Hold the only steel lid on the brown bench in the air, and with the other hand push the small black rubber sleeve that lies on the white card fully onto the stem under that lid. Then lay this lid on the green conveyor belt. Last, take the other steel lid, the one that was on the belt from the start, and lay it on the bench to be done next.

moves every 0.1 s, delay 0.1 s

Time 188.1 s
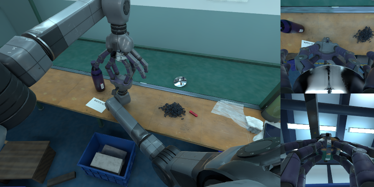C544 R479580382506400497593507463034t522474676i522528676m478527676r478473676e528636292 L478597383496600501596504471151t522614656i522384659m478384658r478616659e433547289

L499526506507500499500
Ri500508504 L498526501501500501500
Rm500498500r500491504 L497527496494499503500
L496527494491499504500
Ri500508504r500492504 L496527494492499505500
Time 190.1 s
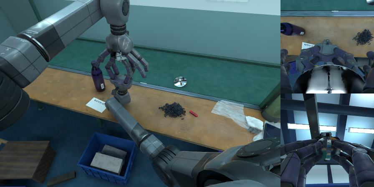C544 R479580382506400497593507463034t522474676i522528676m478525676r478473676e528636292 L478597384497600505596504471151t522614656i522384659m478384658r478616659e431547288

Ri500502503
Rt500500499m500500499
Rr500496503
Ri500501503 L498526499
L498526497498499502500
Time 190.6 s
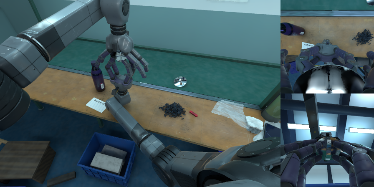C544 R479580382506400497593507463034t522475675i522528676m478525675r478473676e528636292 L479597384497600505596504471151t522614656i522384659m478384658r478616659e431547289

Rt500500501m500500501 L497526497499500501500
Ri500500503m500501501r500497503 L498526499504500500500
hold
Ri500499502 L497526499498500502500
L497527499494500503500
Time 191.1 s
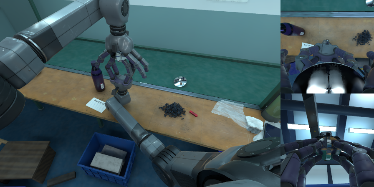C544 R479580382506400497593507463034t522475676i522528676m478525676r478474676e529636292 L479596383498600507596504471151t522614656i522384659m478384658r478616659e429547288

Ri500498502 L498527499492499504500
hold
Ri500497502 L497525500501500501500
L496525500506500500500
Ri500497502r500498503 L497525500508500499500
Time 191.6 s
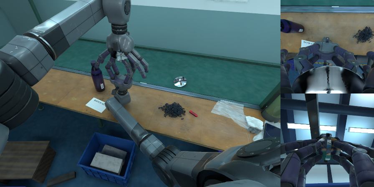C544 R479580383506400498593507463034t522474676i522528676m478525675r478473676e528636291 L478597383496600500596504471151t522614656i522384659m478384658r478616659e434547289

Ri500496502
Rm500502501 L498526499497500501500
Rr500498502 L498527499493500503500
Rt500500499i500495502 L498527499491500505500
Rr500499502 L497526499
